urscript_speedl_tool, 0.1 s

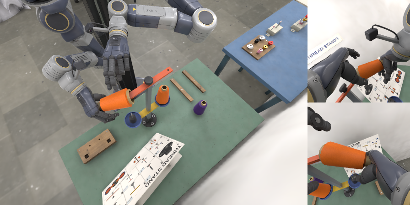R -162 551 213, 70 71 9, 11 2 -99, 32, tips 15 23 124, 24 70 126, 6 70 125, -10 40 66, -21 39 60. L -132 430 266, 6 73 -68, 1 68 73, 85, tips 15 3 124, 24 -97 126, 6 -97 126, -10 -40 66, -21 -39 60. Base. Camera 900, -1 92 40, 100 1 0

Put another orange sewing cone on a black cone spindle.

speedl(in_tool([0.000, 0.000, 0.000, 0.00, 0.00, 0.00]), a=5) # right
rq_move(170) # right
set_thumb([0.000, 0.000, 0.000]) # right
set_index([0.000, 0.000, 0.000]) # right
set_middle([0.000, 0.000, 0.000]) # right
set_ring([0.000, 0.000, 0.000]) # right
set_little([0.000, 0.000, 0.000]) # right
speedl(in_tool([0.000, 0.000, 0.000, 0.00, 0.00, 0.00]), a=5) # left
rq_move(29) # left
set_thumb([0.000, 0.000, 0.000]) # left
set_index([0.000, 0.000, 0.000]) # left
set_middle([0.000, 0.000, 0.000]) # left
set_ring([0.000, 0.000, 0.000]) # left
set_little([0.000, 0.000, 0.000]) # left
set_base([0.000, 0.000, 0.00])
